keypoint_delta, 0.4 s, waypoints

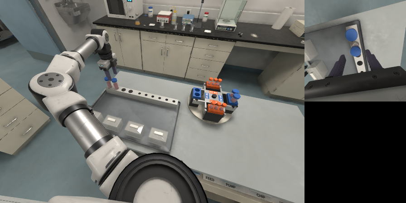R -246 450 587, 0 100 0, 29 -1 96, 56. Base. Head 6 50. Camera 610, 0 77 64, 100 0 0

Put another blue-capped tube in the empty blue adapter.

R501538500499501502500499502 B500500500
